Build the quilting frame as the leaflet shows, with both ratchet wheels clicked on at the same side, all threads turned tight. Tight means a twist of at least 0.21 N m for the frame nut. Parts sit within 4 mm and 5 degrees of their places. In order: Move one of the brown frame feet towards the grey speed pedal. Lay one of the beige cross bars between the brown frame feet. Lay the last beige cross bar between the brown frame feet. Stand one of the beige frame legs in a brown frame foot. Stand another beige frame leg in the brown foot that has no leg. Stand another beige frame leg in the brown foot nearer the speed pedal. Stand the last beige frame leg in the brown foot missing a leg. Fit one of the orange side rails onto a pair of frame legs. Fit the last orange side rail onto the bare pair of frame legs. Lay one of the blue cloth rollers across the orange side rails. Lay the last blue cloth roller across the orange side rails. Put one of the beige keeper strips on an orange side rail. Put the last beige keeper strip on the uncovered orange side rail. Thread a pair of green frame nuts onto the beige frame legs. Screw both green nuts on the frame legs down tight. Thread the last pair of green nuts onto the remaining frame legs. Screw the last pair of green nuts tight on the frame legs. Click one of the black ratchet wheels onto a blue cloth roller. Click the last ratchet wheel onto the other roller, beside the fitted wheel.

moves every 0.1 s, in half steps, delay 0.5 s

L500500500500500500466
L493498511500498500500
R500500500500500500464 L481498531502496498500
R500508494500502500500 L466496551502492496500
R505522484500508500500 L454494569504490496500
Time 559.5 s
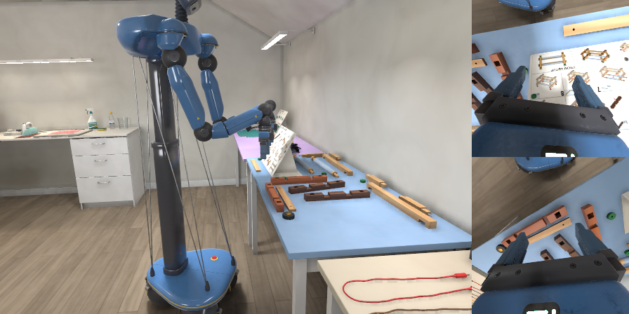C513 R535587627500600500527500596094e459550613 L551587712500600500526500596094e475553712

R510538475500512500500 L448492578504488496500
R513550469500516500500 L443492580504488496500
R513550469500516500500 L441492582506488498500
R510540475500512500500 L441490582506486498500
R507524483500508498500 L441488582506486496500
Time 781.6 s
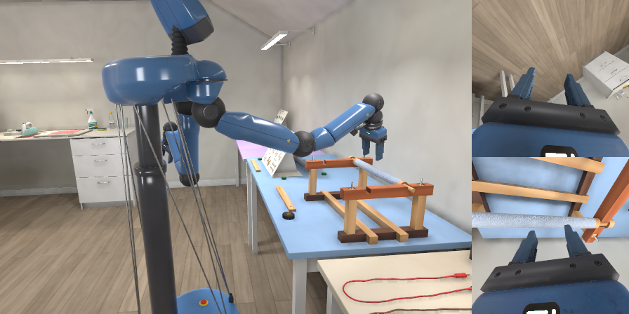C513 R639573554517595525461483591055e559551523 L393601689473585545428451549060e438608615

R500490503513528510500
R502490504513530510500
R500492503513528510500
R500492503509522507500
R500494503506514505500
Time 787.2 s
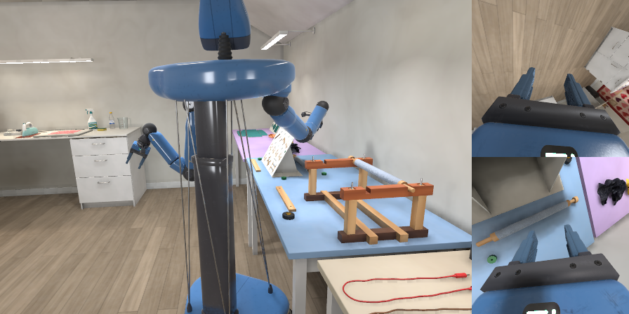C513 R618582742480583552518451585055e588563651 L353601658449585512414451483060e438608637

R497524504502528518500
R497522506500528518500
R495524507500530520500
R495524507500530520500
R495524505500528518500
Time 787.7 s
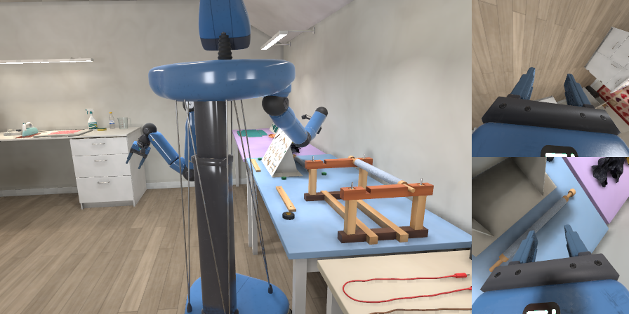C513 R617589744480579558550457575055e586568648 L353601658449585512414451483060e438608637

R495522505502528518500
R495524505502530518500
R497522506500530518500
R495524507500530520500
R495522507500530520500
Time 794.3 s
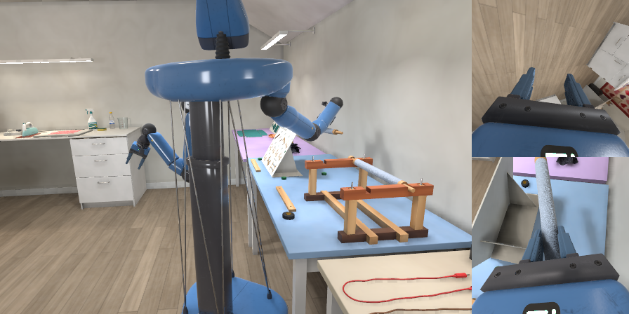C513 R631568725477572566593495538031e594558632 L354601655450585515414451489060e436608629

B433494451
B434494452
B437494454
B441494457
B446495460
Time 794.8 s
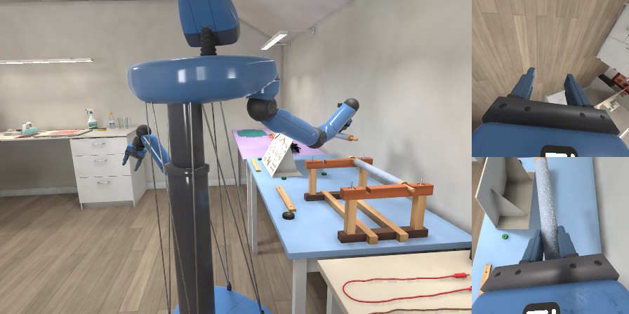C513 R638568669489571569597494522031e586558584 L352601645453585523413451503060e430608607

B453495465
B460495470
B468496477
B476497483
B486498489
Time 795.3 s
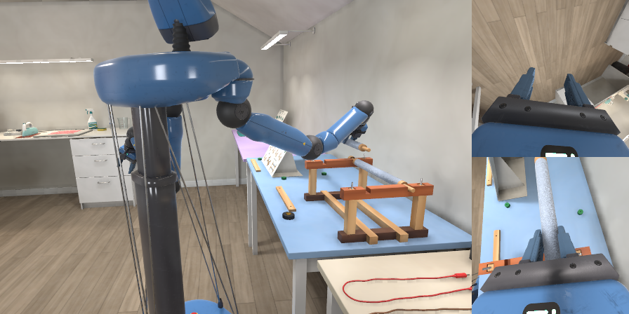C513 R634567607501571570600494504031e568558533 L349601635458585532415451518060e419608584

hold
hold
hold
hold
hold
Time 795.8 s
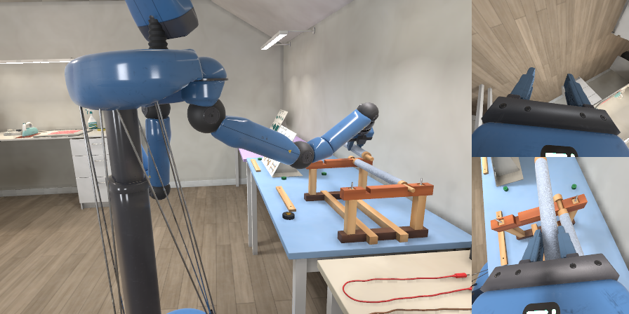C513 R626567571509571570600494493031e553558505 L346601630462585536417451527060e410608572

hold
hold
hold
hold
hold
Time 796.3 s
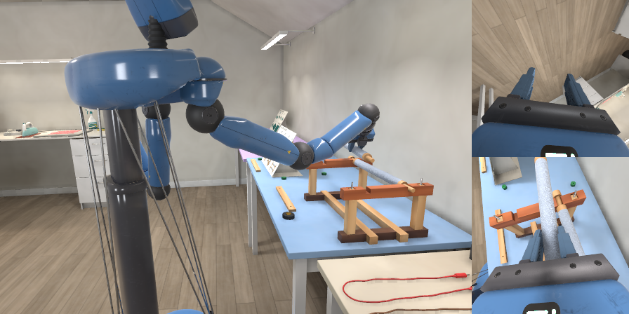C513 R627568570509572569600494493031e552558503 L347601631462585536417451528060e410608571

R486504481501498494500
R472508459502494489500
R459516441504490485500
R449520428506488481500
R443524423503488478500
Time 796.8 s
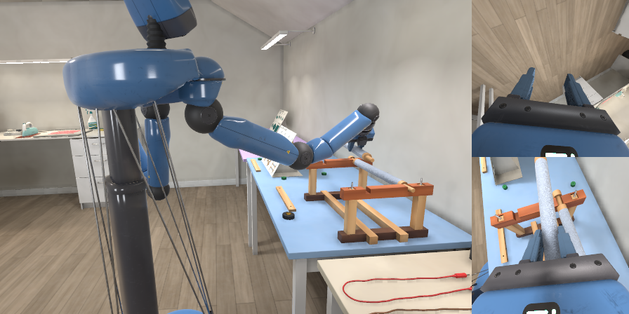C513 R626568570509571569600494492031e552558503 L347601630462585536417451528060e410608571

R441522424502488476500
R446518438502488479500
R458518457498490481500
R476524478
R492528493500498497500
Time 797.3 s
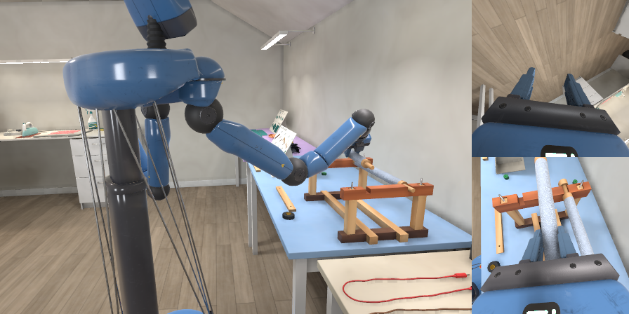C513 R618572558513569571599483499031e545573496 L347601630462585536417451528060e410608571

R502520499
R502508499
hold
hold
hold
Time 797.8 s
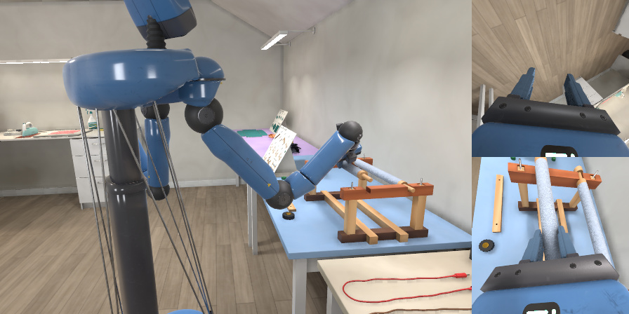C513 R606578544519566572594466507031e533587487 L346601630462585536417451528060e410608571

hold
R498502501
R498506501
R499510498
R499510498
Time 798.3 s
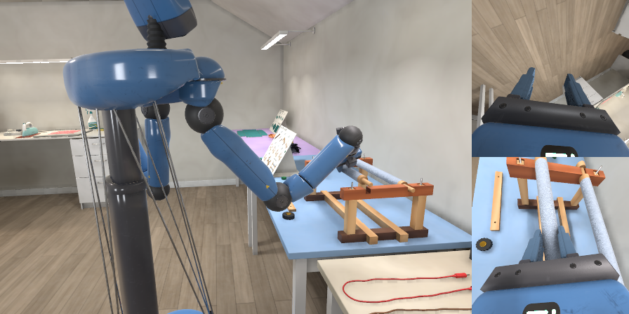C513 R606581543518566573594466508031e531588487 L347601630462585536417451528060e410608571

R499512498
R497512500
R500512500
R500510500
hold
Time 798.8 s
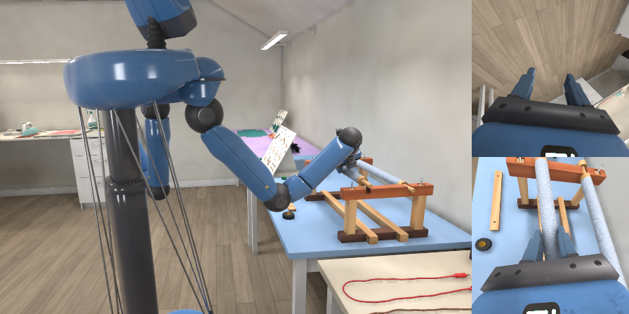C513 R606583544518566573594466508031e531589487 L347601630462585536417451528060e410608571

hold
hold
hold
R499504498
R499510498
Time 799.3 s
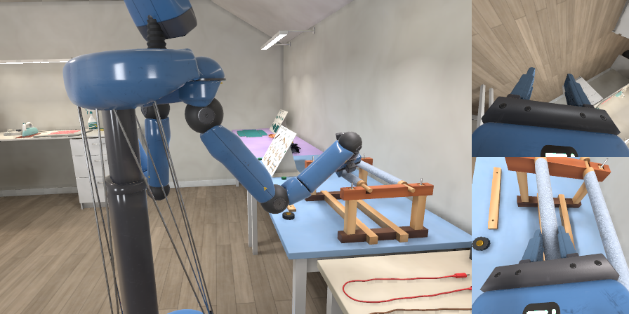C513 R606586544518566573594466508031e529590486 L347601630462585536417451528060e410608571

R500510500
R500506500
hold
R500506500
hold
hold
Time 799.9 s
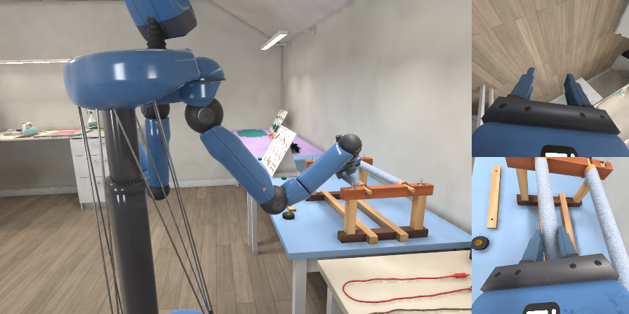C513 R606588543518566573594466508031e528591486 L347601630462585536417451528060e410608571

R500506500500500503521
hold
hold
R500506500500500500500
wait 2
R498486501
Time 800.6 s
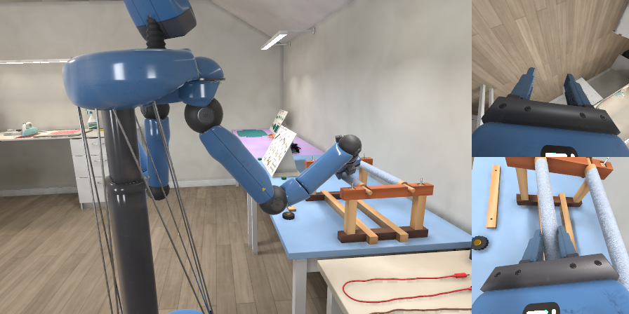C513 R606588543518566573594465508031e528591486 L346601630462585536417451528060e410608571

R498464501
R494452505498500501500
R484450515492502503503
R465460534485504504500
R442478553479504506500
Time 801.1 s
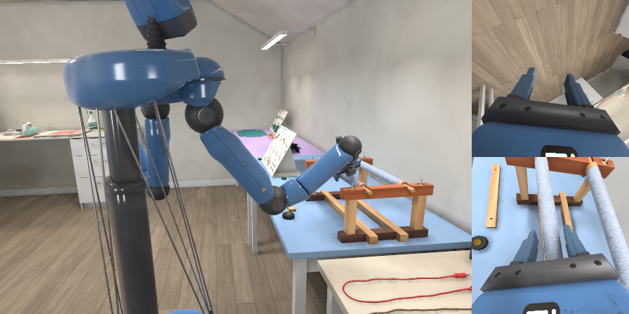C513 R606589543518566573594466508052e528591486 L347601630462585536417451528060e410608571

R432498566476506508500
R430516570476506508500
R431534569476504508500
R435544566479504508500
R438550564479504508500
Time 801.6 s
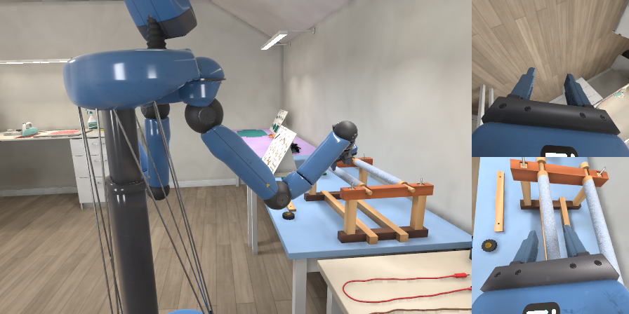C513 R602578547518571568594468508052e531588490 L347601630462585536417451528060e410608571

R439554563479504508500
R441558564477506510500
R441558564477506510500
R443554565474504509500
R447552567471504512500
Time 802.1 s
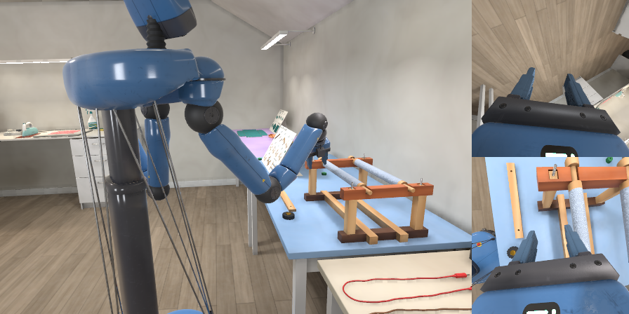C513 R583584566516585550597477509055e524588505 L346601630462585536417451528060e410608571

R454550569470506513500
R463548570470506510500
R471538559474504509500
R479526543480502507500
R489514526488502504500
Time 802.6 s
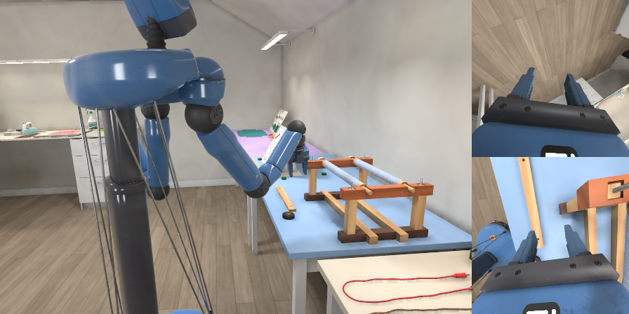C513 R567600584510595528599487509055e515587518 L346601630462585536417451528060e410608571

R494506509
R498500501
hold
hold
hold
